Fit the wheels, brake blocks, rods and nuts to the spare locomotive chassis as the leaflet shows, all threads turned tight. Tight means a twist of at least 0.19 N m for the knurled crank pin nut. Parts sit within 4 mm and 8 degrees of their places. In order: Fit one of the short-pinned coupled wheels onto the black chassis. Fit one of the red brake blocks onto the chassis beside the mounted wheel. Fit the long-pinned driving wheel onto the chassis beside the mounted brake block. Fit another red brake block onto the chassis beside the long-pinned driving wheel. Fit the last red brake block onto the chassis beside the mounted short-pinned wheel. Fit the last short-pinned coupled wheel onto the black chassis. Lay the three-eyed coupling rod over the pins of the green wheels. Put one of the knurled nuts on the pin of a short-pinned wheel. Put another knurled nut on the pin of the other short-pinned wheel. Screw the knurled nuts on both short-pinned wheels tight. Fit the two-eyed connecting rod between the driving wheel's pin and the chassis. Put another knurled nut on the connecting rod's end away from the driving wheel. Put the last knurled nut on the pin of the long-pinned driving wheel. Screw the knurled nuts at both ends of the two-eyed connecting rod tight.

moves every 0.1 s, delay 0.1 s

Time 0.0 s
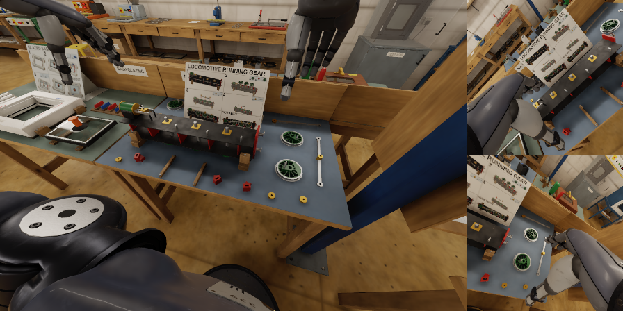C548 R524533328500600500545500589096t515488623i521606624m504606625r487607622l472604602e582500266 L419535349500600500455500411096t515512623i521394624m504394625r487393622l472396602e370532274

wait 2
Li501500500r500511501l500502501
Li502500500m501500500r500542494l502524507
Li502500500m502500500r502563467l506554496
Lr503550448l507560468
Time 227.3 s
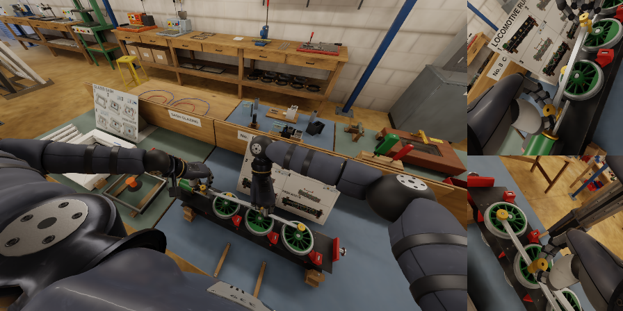C548 R523636313500600501506501400018t515530624i523562625m507562625r490543556l478542551e576573290 L467636334500600500413500451017t516473625i523441626m506440626r490457556l478458551e375557301

hold
R500501499499500500500t502517494i499491497m499491496 L499502500t501482495i498513495m500507497
R500503499499502500500t502518494 L498504499500502500500t501481495
R500502500500512500500m499490496 L498503499500512501500
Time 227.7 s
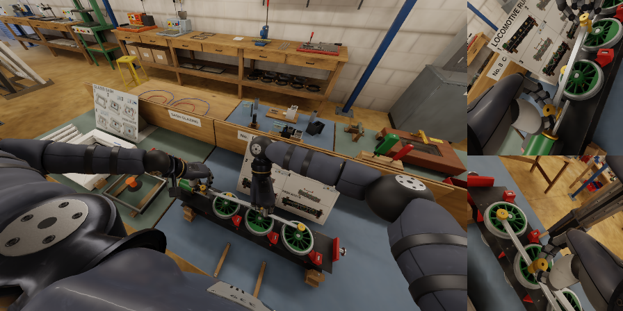C548 R523637313500600500505500400017t515530624i523562625m506562625r490543556l478542551e576574290 L467637334501600500412501453017t516472625i524441625m506440625r490457556l478458551e375557301

R500501500500523500500t503519494e514503494 L498503500500522501500t501481494
R500501500500527500500 L499503500500527501500
R500500500500529500500 L498503500500530500500
R500500500500532500500 L498503500500533500500
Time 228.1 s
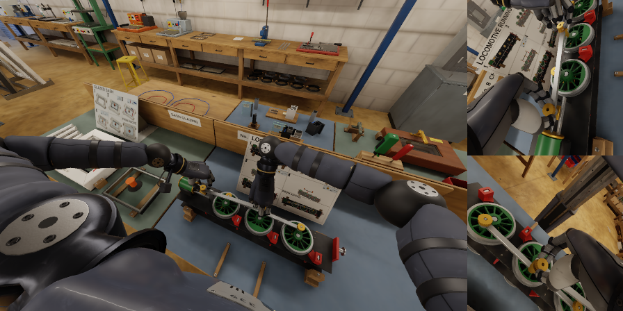C548 R523637314500600500473500404017t514530624i523562625m506561625r490543556l478542551e581575288 L467637334500600500401500483017t516472624i524440626m506440625r490457556l478458551e375557303

R500501500500535501500e527503485 L498502500500535500500
R500501500500540501500 L498502501499539500500t501483495i497515494
R500500500500545500500 L498503501499545500500
R500501500500548500500 L499502501500549500500e526507534
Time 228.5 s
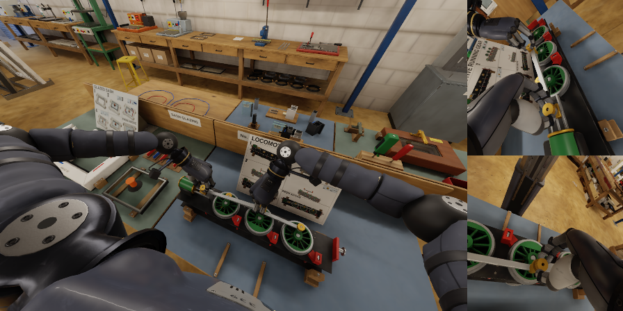C548 R523637314500600500420500440017t515530624i523562625m506561625r490543556l478542551e596578278 L467637334501600500411500546017t516471624i524440625m506439625r490457556l478458551e382560313

R500501500500549500500 L499502501500550501500
R500501500500547500500e530494474 L499502501500548501500
R501501500500545500500 L499502502500545500500
R501501500501543500500 L499502502500543500500
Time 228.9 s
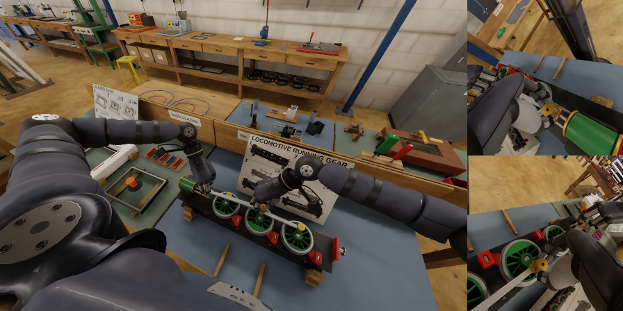C548 R523637314501600499400501499017t515530624i524562625m506562625r490543556l478542551e606577270 L466637333500600500456500590017t516472624i523440625m506440625r490457556l478458551e391562324

R500501499501542501500e513513478 L500502502501542501500e530502523
R500501499500541501500e505537475 L500502502501542501500
R501501499500543500500e498539480 L500502502500543501500
R500501500500545499500 L500502502500544500500
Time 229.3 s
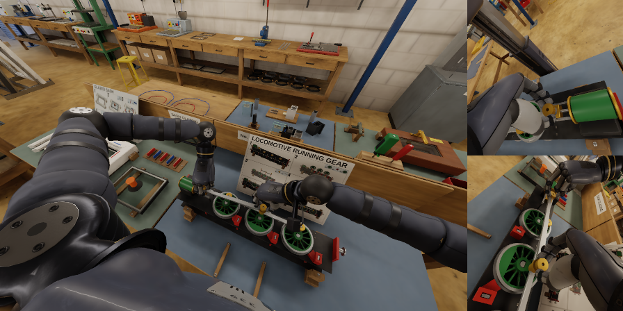C548 R523637313500600499419500559017t514530624i524562625m506562625r490543556l478542551e612582260 L466637333500600500518500598017t516472624i523440625m506440625r490457556l478458551e404563333

R500501500500547500500 L501502502500547500500
R500501500501548500500 L501502502501549500500e527498513
R500501500501549499500 L501502502501549500500
R500501500500548499500 L502502501500548500500e520492509
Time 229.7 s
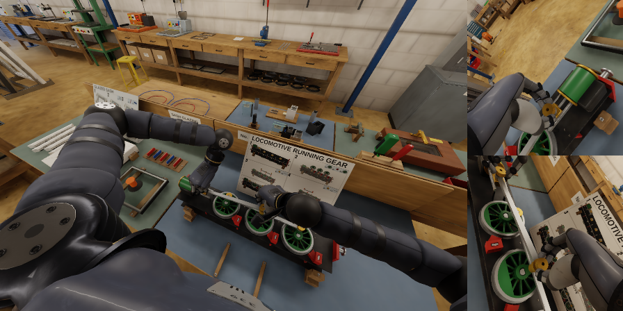C548 R523637314500600500477500597017t515531624i524563625m506562625r490543556l478542551e606596258 L466637334501600500578499563017t516472624i523440625m506440625r490457556l478458551e415563339

R500500500500533500500 L502502501500533501500e516487508
R500500500500514500500
L502501501500503500500
R500500500500500499500
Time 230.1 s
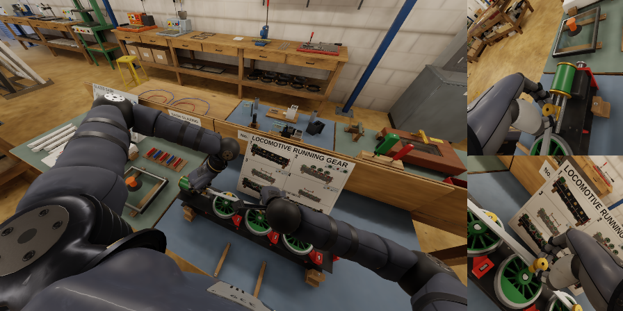C548 R523636313499600500516500599017t515531624i524563625m506562625r490543556l478542551e595605262 L466636334500600500596500529017t516472624i523441625m506440625r490457556l478458551e420559342

hold
R500501500t503515495m500491496 L502502500t501484496i498512495m499507497
Rt501506498i499496499m500496498 Lt500493499i499505499m500503499
Rt500499500i500501500m500501500 Lt500501500i500499500m500499500
Rt500498500i500502500m500502500 Lt500502500i500498500m501498500
Rt500497500i500503500m500503500 Lt500503500i500498500m500497500
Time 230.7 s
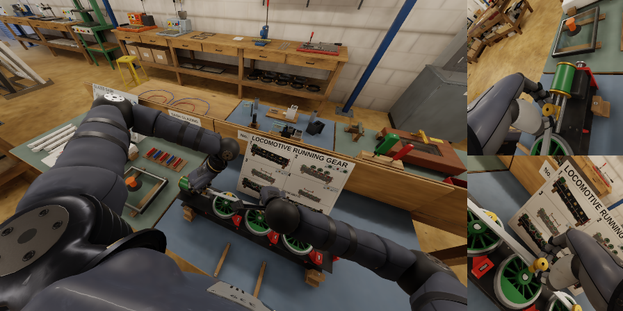C548 R523637313500600500516500599020t515529624i524564625m506563625r490543556l478542551e595605262 L466637334500600500596500529020t516473625i524439626m506438625r490457556l478458551e420559342

Rt500496500i500504500m500504500 Lt500504500i500497500m500496500
Ri500504500m500506500r500499502l500499503 Li500492500m500492500r500502504l500502502
Rm500504500r500498506 L500500500t500501500i500492500l501503503
Rr500499505l501498506 Li500495500m500497500r500502507l501502505
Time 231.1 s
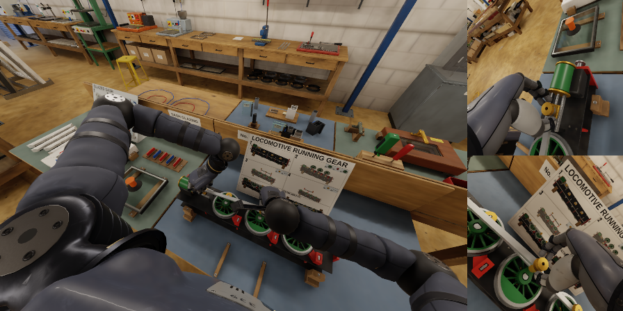C548 R523637313500600500516500599029t515525624i524568625m506569625r490542558l478541552e594605262 L467637334500600500596500528030t515477625i524432626m506432625r490458558l478460552e421559342

Rt500499500i500501500l501499504 Li500499500
Rr500500502l500500503 Li500501500r500500504
Rt500499501r500500502l500500502 Lr500500502l500500502
R500500500500499500500r500500502l501499502 L499500499500499500500r500500502
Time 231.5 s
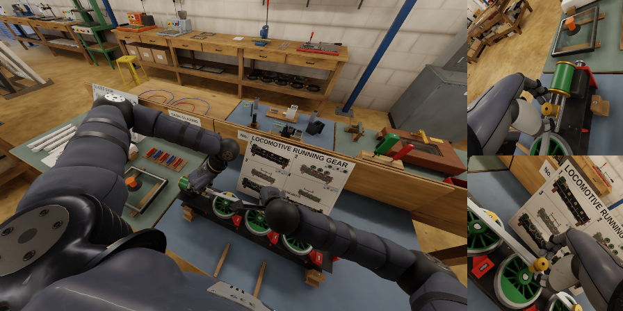C548 R523637313500600500516500599031t515524624i524570625m506570625r490541562l478540557e595605262 L466637334500600500596500528031t516477625i524430626m506430625r490459564l479461557e421559342

R500500500500483500500r500500502l501500501 L499500499500483500500l500500502
R500500500500463500500l500500501 L500500499500463500500r500500501
R501500500500453500500r500499501l500500501e536469487 L501500500500454500500l500500502
R501500500500451501500r500499501 L500500500500452500500
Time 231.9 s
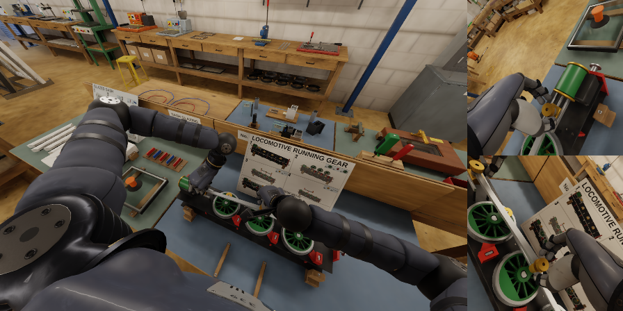C548 R523637313501600500470500595031t515524625i524570625m506570625r490541565l478539559e605597258 L466637333500600500573500568031t516477625i524430626m506430625r490459566l478461559e416561340

R500500500499452501500r500499501 L500500500500452500500
R499499499500453501500e516464506 L499500500500453500500e474500486
R500499500500455501500 L499500500500456499500
R501499501500457501500 L499500500500459499500
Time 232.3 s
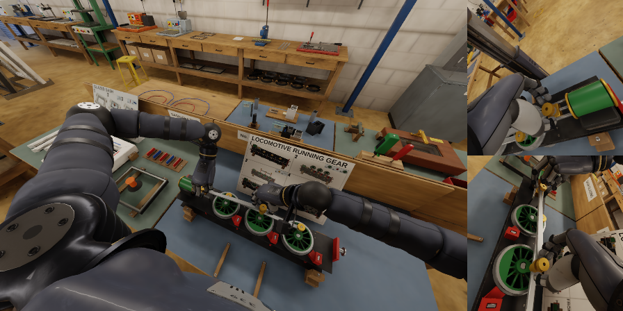C548 R523637313501600500420501560031t515524625i524570625m506570625r490540566l479539559e611586259 L466637333499600500518500598031t516477625i524430626m506430625r490459566l478461560e408562336

R500499501500458501500 L500500500500459500500
R500500500500457500500 L500500500500458500500e471495478
R500499500500456500500 L500500499500456499500
R499499500500453501500 L500500499500454499500
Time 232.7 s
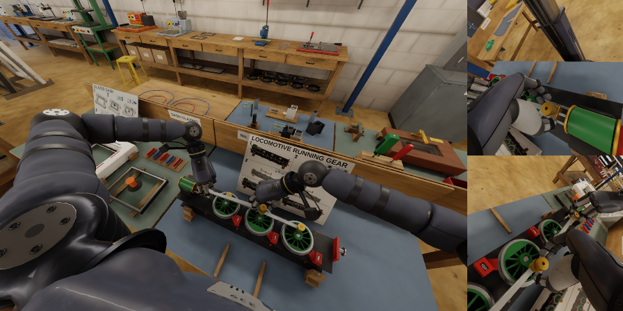C548 R523637313501600500400501491031t515524625i524570625m506570625r490540566l479539559e606580268 L466638333500600500448500585031t516477625i524430626m506430625r490459566l478461560e392561324

R499500499499451500500 L499500500500453500500
R499500499500451500500 L499500500500452500500
R500500500500453500500e465494528 L499500499500453499500
R500500500500458500500 L500500499501458499500
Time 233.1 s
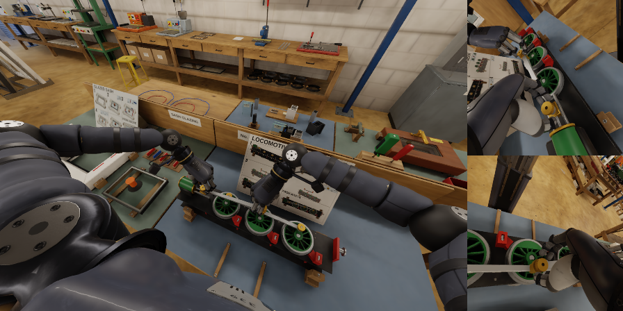C548 R523637313499600500426500432031t515524625i524570625m506570625r490540566l479539559e596580277 L466638334500600500407500537031t516477625i524430626m506430625r490459566l478461560e383559313

R500500500500462499500e470488521 L501500500501463500500
R501500500500466499500 L501500502500466500500
R501501502500469500500e478490513 L502500504500469500500
R501502503500472500500e481497509 L502500506501471500500i498498500
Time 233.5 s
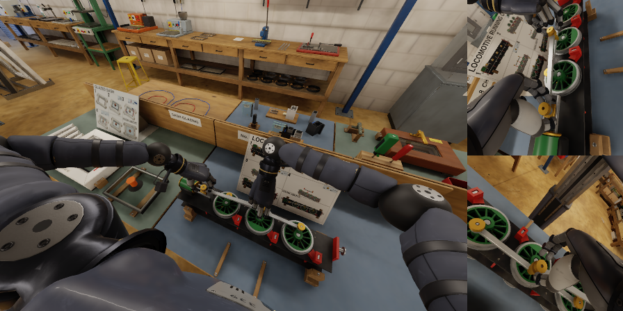C548 R523637313500600500474500403031t515524625i524570625m506570625r490540566l479539559e584576287 L466637334500600500402500482031t516477625i524431626m506430625r490459566l478461560e376557304

R501501502500473500500 L501501501500473500500
R500499499500482500500 L500500500500481500500i500499500
hold
L499499499500498500500
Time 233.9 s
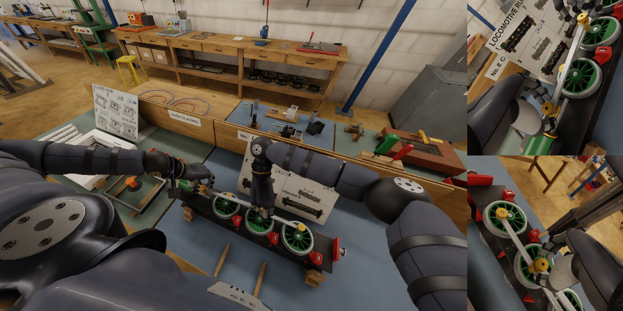C548 R523637313500600500506500400031t515524625i524570625m506570625r490540566l479539559e577575289 L467637333500600500412500452031t516477625i524430625m506430625r490459566l478461560e375557301

R500501501500500500500t500504500i500498500m500498500 L500500500t499497500i500502500m500503500
Rt500506500i500496500m500495500 Lt499494500i500505500m500505500
Rt500506500 Li500505500m500505500
Ri500496500m501495500 Lt500495500i500505500m500504500
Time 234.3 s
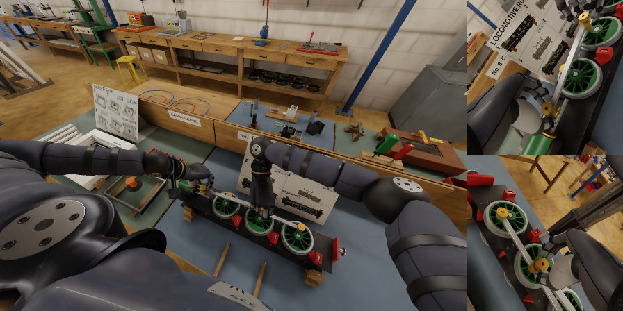C548 R523637313500600500506500400024t515528625i524567625m506567625r490540566l479539559e576575289 L466637333500600500413500451024t515473625i524433625m506434625r490459566l478461560e375557301

Rt500502499i500501500m501500500 Lt501493498i500503499m500503499l501500499
Rt501510497i499497499m500497498r500500499l500500499 Lt502484495i499507498m500507497r500500498l501500497
Rt502518494i499494498m499493497r500500497l501500497 L500500500500501500500t502480493i498509497m499510496r500500497
R500500499500509500500t502523492i499490497m499490496 L500500500500510500500t502482494m499509496r500500497l501500497
R501499498500521500500t502524491i499490497m500490496r500500497l501501497 L500500500500521501500r500500497l501500497
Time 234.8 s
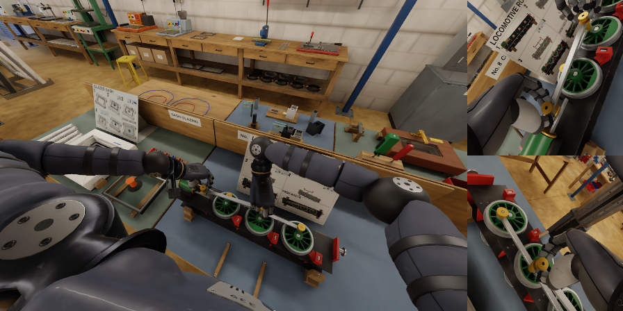C548 R523637313500600500506500400019t515530624i523565625m506564625r490540564l479539558e576575289 L466638333500600500412500452018t515469624i524436625m506436625r490459564l479461558e375557301

R501499498500527500500i498490497r500500497l501500497 L501500500501526501500t501484495i499510497r500500497
R500500499500529500500t503523492l500500498 L500500499501529500500m500508497r500500497l500500498
R500499499500532500500t504522493i499492498r500500497l500500498e523504488 L500500499500532500500t498483495r500500497l500500498
R500499498500534500500t503520493i499493498m499492497l500500498 L500500499500534500500
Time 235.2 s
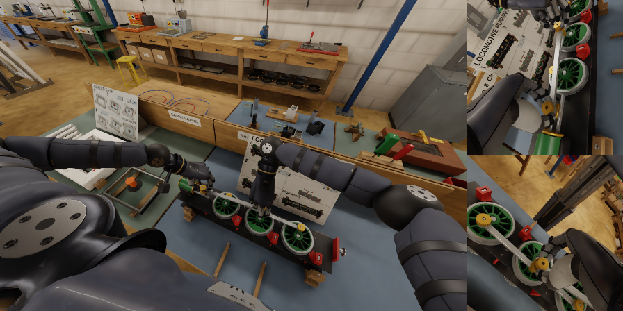C548 R523637313500600500464500407017t514531624i523563624m506563624r490540560l479539555e585578284 L466638334500600500400500492017t517469624i524436625m506437625r490460560l479461554e377558305

R500500499500537501500t503514496i499496499m499495498r500501497l500501498 L500500499500537500500t498484495i499508498m500507498r500499498l500499498
R499500499500542501500l500501498e532505477 L500500499500543500500t498485495m500506498e519503528
R499499499500547500500t503515496i499495499 L500500499500547500500t498487496i499507498r499499498
R499500499500549500500t502513496i499496499m500496499r499501499l500501499 L500500499500549500500t499488497i499506499r499499499l500499499
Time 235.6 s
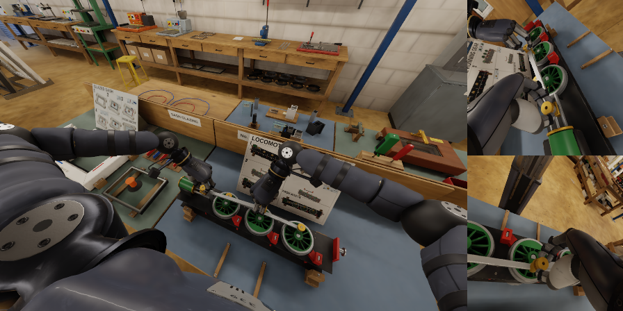C548 R523637313500600500423500436018t515531624i524564625m506563624r490541558l479540552e595580278 L466638333500600500409500542017t515469624i524436625m506437625r491459558l479460552e382559312

R499500499501548500500t502511497i499497499m501497499 L500500499500548500500t499489497i499505499m501505498
R499500499501546500500r500501499l500501499e526495476 L500500499500546500500t499489497r500498499l500499499e531503530
R499500499500545501500t502512497i499496499m500496499r500502499 L500500499500545500500t499491497i500503499m500503499
R499499499500543501500t502515496i499495499e513512478 L499500499500544501500t499492498i500502499
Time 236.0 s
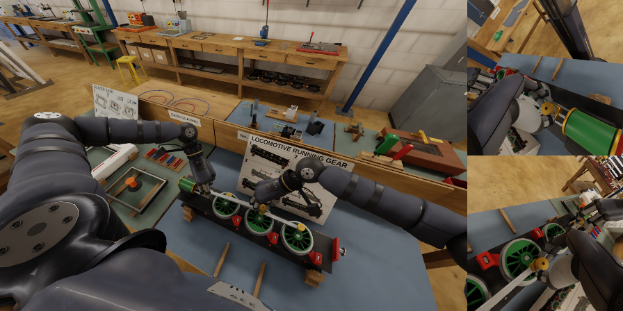C548 R523637313501600500400501504018t515530624i523564625m506563625r490541557l478541551e608580266 L466638334501600500460500592018t515470624i524437625m506437625r490458556l478459551e394561326

R498500499500542501500m500495498e502538474 L499500499501543501500m500502499
R499500500500545500500m500495498e494546476 L500500499501544500500t500491497m500503499
R499500500500547499500t504514496i500496499 L499500498500546500500t500489497i499503499m500504498
R499500500500548499500t504512496m500495498 L499500499500547501500t500488497i499504499
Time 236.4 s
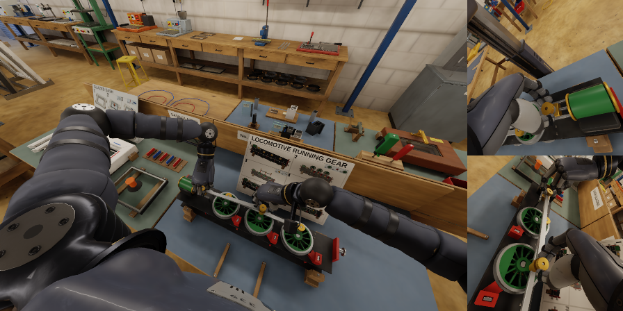C548 R523637313500600499423500564018t514531624i523564625m506564625r490543556l478542551e610591256 L466638334501600500526500597019t515470624i524437625m506436625r490457556l478459551e406562335

R499500501501549499500t504511497i499496499 L499500499501548501500t500485496i499505499m500505498e524497512
R499500501501550499500m500496499 L499500498501549500500t500484495
R499500500500549499500t503513497e463525515 L499500499500548500500t499485495
R499500500500533499500t502513496 L498500499500532500500t499486496
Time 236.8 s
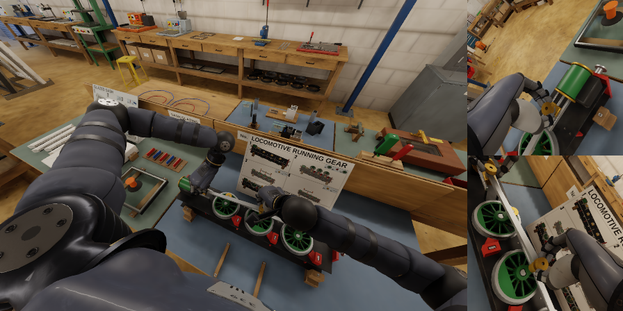C548 R523638313499600500486500599018t515530624i523564625m506563625r490543556l478542551e599605256 L466638334500600500584500555018t515470624i524437625m506437625r490457556l478459551e417562340

R499500501500513499500 L498500499501513500500t499487497m500504499
Rt503512497 Lt499488497i499504499
Li500503499m500503499
Rt503510498i500497499 Lt499491497i500502499m500502499
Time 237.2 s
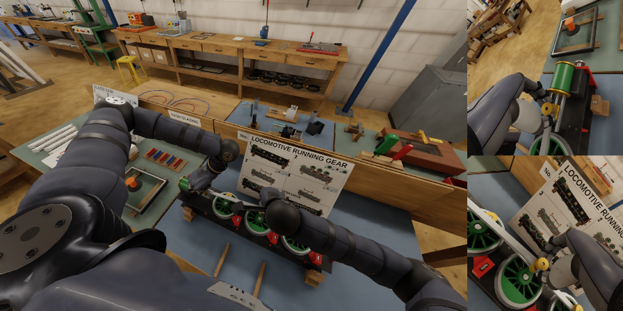C548 R523638313499600501515500599018t514531624i523564625m506564625r490543556l478542551e593609259 L466638334500600500596500528018t515470625i523437625m506437625r490457556l478459551e420561341

Rt501504499i500499500m500499500 Lt499496499i500501500m500501500
Rt500500499i500501500m500501500 Lt500501500i499500500m500499500
Rt500498500i500502500m500502500 Lt500502500i500498500m500498500
Rt500498500i500503500m500503500 Lt500502500i500497500m500497500
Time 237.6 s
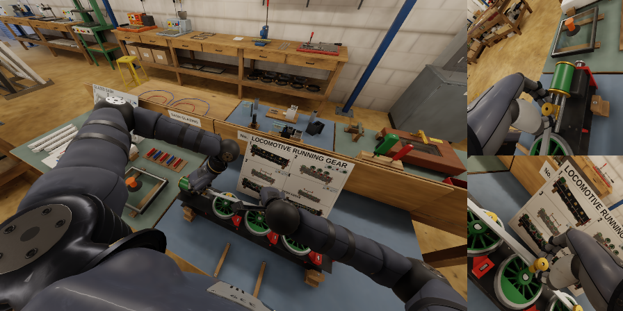C548 R523638313499600500515500599021t514529624i523565625m506564625r490543556l478542551e593609259 L466638334500600500596500528021t515473625i523437625m506437625r490457556l478459551e420561341

R500500500t500497500i500505500m500504500 Lt500503500i500495500m500496500
Rt500497500i500503500m500504500 Lt500504500i500495500m500495500r500502503l500500502
Rt501497500r500499501l500499501 L501500500r500503504l500501503
Rr500499502 Lt500501499r500502506l501502506
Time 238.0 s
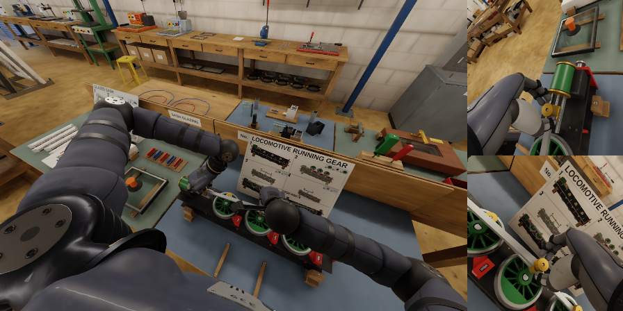C548 R523637313500600500515500599029t514525624i523569625m506569625r490543556l478542551e593609259 L466638333500600500596500528030t515477625i524431625m506431625r490458558l478459552e420561341

Ri500501500r500498506l501498505 Ll500501504
R501500499500499500500r500499504l501499504 L500500500500498500500t500499500l500500503
R500500500500484500500r500497504 L500500499500483500500r500500502l500500502
R500500500499464500500r500498503l501499503 L500500499500464500500r500500502e490501496
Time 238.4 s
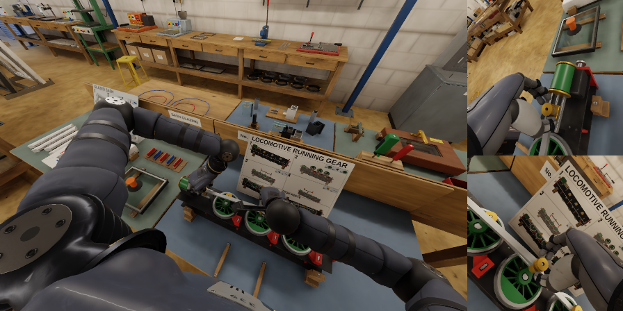C548 R523638313500600500505500600031t515524624i524570625m506570625r490540561l479540555e596607258 L466638333500600500592500539031t515477624i524431625m506430625r490460563l478460557e419562341

R501500500499453500500r500499503 L500500500500454500500r500500502l501500502
R501500500500451500500l500499503e533468493 L500500501500451500500r500500502
R500500500500452501500r500501501 L500500500500452499500
R499499499500452501500r500501501e519464506 L499500500500454499500l500501501e473499486
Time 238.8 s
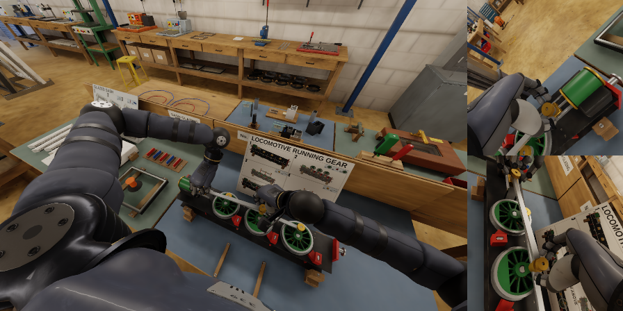C548 R523638313501600499438501579031t515524624i523570625m506570625r490539564l479538559e608594256 L466638333500600501543500590031t515476625i524431625m506430625r490460565l479460559e410562337

R500499499500454501500r500501501l500501501 L498500500499455500500
R500499501500456501500r500501501 L499499500500457500500
R500499501500456501500r500500501 L500500499500457499500
R500500500500455501500 L500500500500456499500
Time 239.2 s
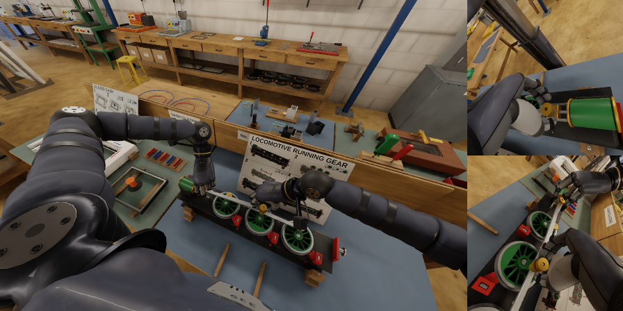C548 R523637313501600500405501530031t515524624i523570625m506570625r490540566l478539559e611584261 L466637333500600500486500599031t515476625i524431625m506430625r490460566l478461560e401562332

R500499500500454501500 L500500500500455500500e471494475
R499499500499452500500 L500500499500453500500
R499500500500451500500 L499500500501452499500
R499500500500451500500 L499500499501452500500
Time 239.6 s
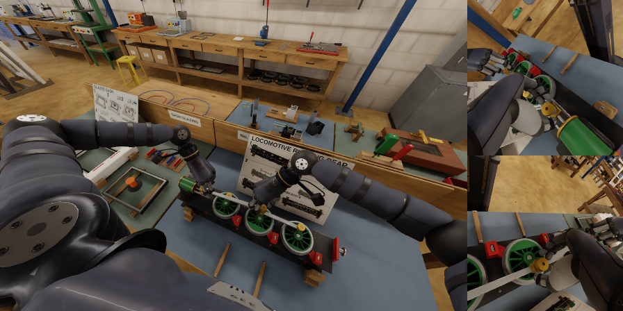C548 R523638313500600500412500452031t515524624i523570625m506570625r490540566l478539560e599583274 L466638334500600500419500558031t515476625i524431625m506430625r490460566l478461560e385560316

R500499500500453500500e466491528 L500500499500454500500
R500500500500459500500e470485525 L500500499500459499500
R501500500500464499500 L500500500500463499500
R501500500500467499500 L501500501500466500500
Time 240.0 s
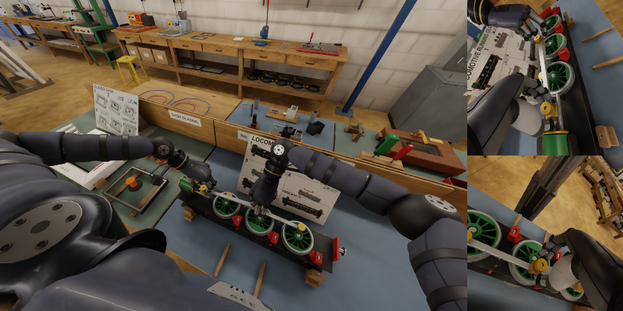C548 R523637313500600500459500409031t515524624i523570625m506570625r490540566l478539560e586578285 L466638334500600500400500498031t515476625i524431625m506430625r490460566l478461560e377558305

R501501501500470500500 L501500500500470500500
R500501500500471500500 L501500500500472500500
R500500499500474500500 L501499500500474500500
R500499500500485500500 L500499500500483500500
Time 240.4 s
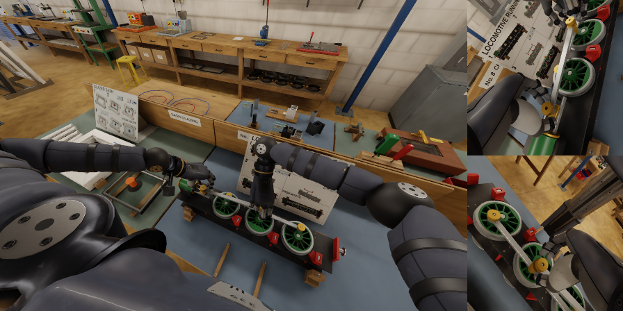C548 R523637313500600500498500400031t515524624i523570625m506570625r490540566l478539560e578577288 L466637333500600500408500460031t515476625i524431625m506430625r490460566l478461560e375557301

R500499501500495500500
hold
Rt500504500i500497500m500496500 Lt500495500i500503500m500504500
Rt500505500i500496500m500495500 Li500504500
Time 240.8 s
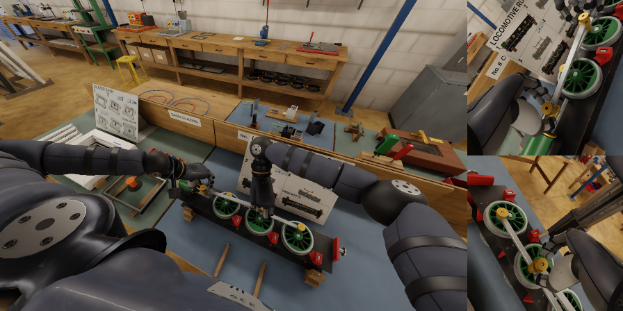C548 R523637313500600499506499400031t515524624i523570625m506570625r490540566l478539560e576577289 L466637333500600500413500451031t515476625i524431625m506430625r490460566l478461560e375557301

Rt500505500i500496500m500495500 Lt500495500m500505500
R500500499t500504500i500496500m500496500 Lt500496500i500504500m500504500
Rt500501500i500501500m500499500 Lt500496499i500501500m500501500
Rt501511497i500497499m500496498r500500498l501500499 Lt501486495i499506498m500506497r500500498l500499498
Rt502520493i499493497m499492496r500500497l501500497 Lt502476491i498510497m500510495r500500497l501500497
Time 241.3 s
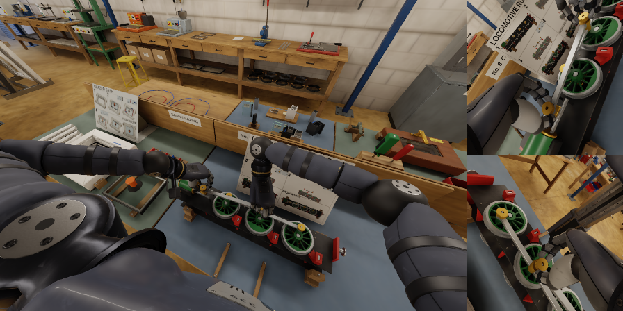C548 R523637313500600500506500400021t515529625i523565625m506564625r490540566l479539559e576577289 L466637333500600500413500451019t515470624i524435625m506436625r490460565l478461559e375557301

Rt502521493i499491498m499491496r500500497 Lm500510496r500500497l501499497
R500500499500502500500t503521492i499492498m499491496r500500497l501500497 L501500500500502500500t501481494m500509497r500500497l501499497
R501500499500512500500r500500497 L501500500500512500500t501479493i499511497m500510497r500500497
R501500499500522500500t503520493m500492497r500500497l500500498 L500500500500522500500t501482494i499509497m500508497r500500497l500500498
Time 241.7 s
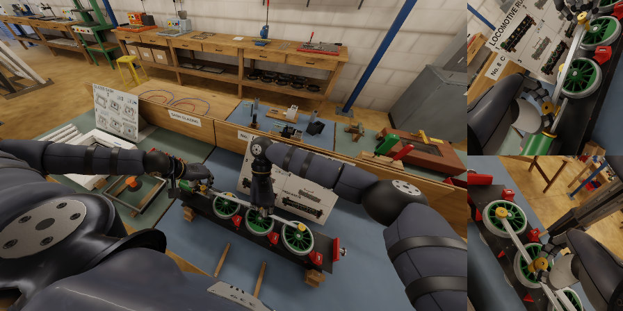C548 R523637314500600500499500400017t514531624i524564625m505562624r490540562l479539556e577577288 L466638333500600500409500458017t516469624i523436625m506436625r490460561l479460555e375557301

R501500498500527500500r500500497l500500498 L500500500500527500500r500500497l500500498
R501500498500530500500t503518494m501493498l500500498 L501500500501530500500i499508498l500500498
R501500498500532500500m500494498r500501497l500501498e524506486 L501500499501532500500t501483495r500499497l500499498
R501500499500534500500t503517495i499493498l500501498 L501500499500533500500
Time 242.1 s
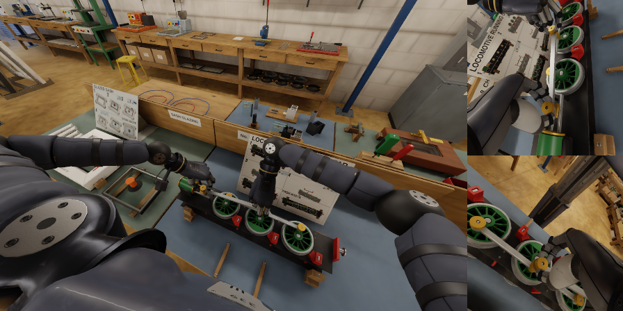C548 R523637313500600500462500408017t514531624i524564625m506562624r491540559l479540553e583580285 L466638333500600500400500495017t516469624i524436625m506436625r490460558l479460553e376557303

R501500498500538500500t503516495i499494498m500494498 L501500499500538500500t500484495m500507497l500499498
R500500498500544500500t503515495m500495498r499501499l500501499e534506475 L500500499500545500500t500485495i499507498r499499499e520504529
R500500499500548501500l500501499 L500500499500548500500t500486496i499506498m500506498l500499499
R500500499500550501500t503515496r499501499 L500500499500549500500t501487496r500498499
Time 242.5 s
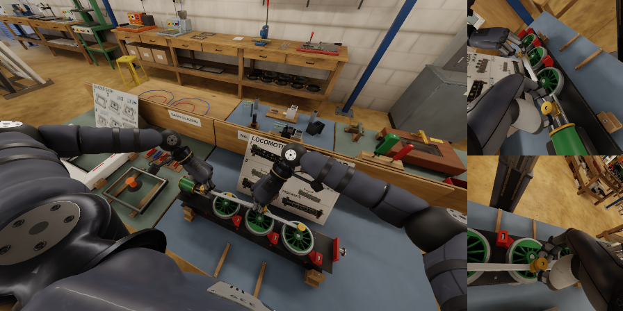C548 R523637313501600500416501446018t514531624i524564624m506562624r490541557l479541552e595582277 L466637334500600500416500554018t515469624i524436625m507436625r490458556l478459551e382559313

R500500498500549500500t503515495r500502499e530500471 L500500498500548500500
R499500498500548500500t503517495i498493498m500494498 L500500498500547501500i499505499
R499500499501546501500e519503476 L500500499500547501500m499505498
R499500498501545501500t504519494i498491497m500493497e510520475 L499500498500546500500
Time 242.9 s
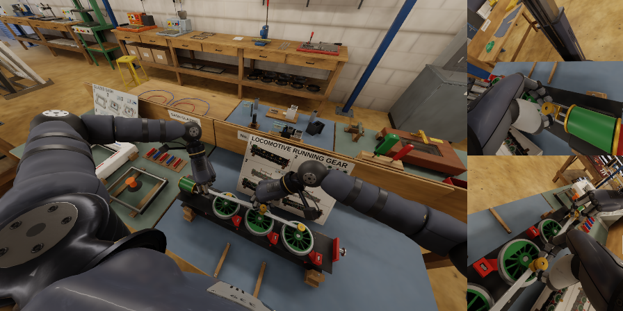C548 R523638313501600499401501517018t514531624i523564624m506562624r490543556l478541551e608583265 L466638333500600500472500596018t515470624i524437625m506436625r490457556l478458551e395561326

R499500498500545500500i499491498m500493498e502528478 L499500498501545500500
R499500499500546500500 L499500498501546501500
R498500499501547500500 L499500498500547501500t502487496e528500516
R498500499501548499500t503517495i499492498m500494498 L499500498500548501500
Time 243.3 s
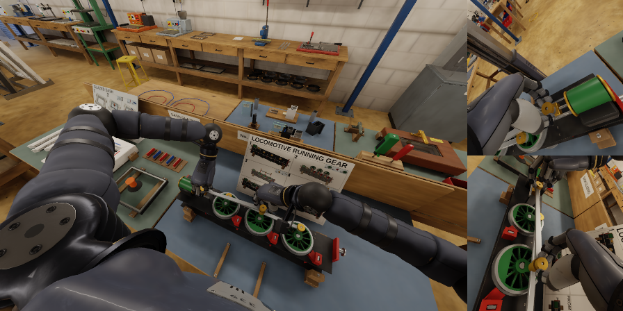C548 R523637313500600499442500581017t514530624i524563625m506562625r490543556l478541551e608595255 L466638333501600500549500587018t515470624i524437625m506437625r490457556l478458551e411562337

R498500500500549499500t503516496i499493498m500495498 L499500498501548500500t501487496i499504498e524497511
R498500500500550499500t503514496 L498500499501549500500
R498500500501544499500t503513496i498495498m501496498 L498500499501543500500
R498500500501525499500t503512497m501497499 L498500499501524500500t500483495i499506499
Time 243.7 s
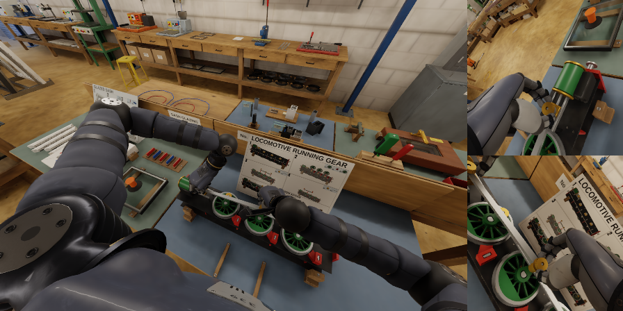C548 R523637313499600500509500600018t514530624i524563625m506562625r490543556l478541551e594608258 L466638334500600500594500535018t516470624i523436624m505437624r490457556l478458551e419561341

R499500500t503512497i499496499 Lt500481494i499507498m500506498
Rt504513497 L498500499500501500500
Rt504514496 Lt500482494m500505498
Rt504513496 Li499506498
